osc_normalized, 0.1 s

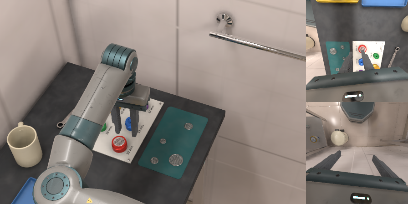R 598 73 227, 0 0 -100, 0 100 0, 128. L 320 755 97, -1 0 -100, -33 94 0, 35. Camera -313 197 1191, 52 38 -76, 56 -83 -3

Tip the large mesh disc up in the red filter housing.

[0.000, 0.000, 0.000, 0.000, 0.000, 0.000, -1.00, -0.005, 0.021, -0.067, 0.002, -0.002, 0.024, 0.46]
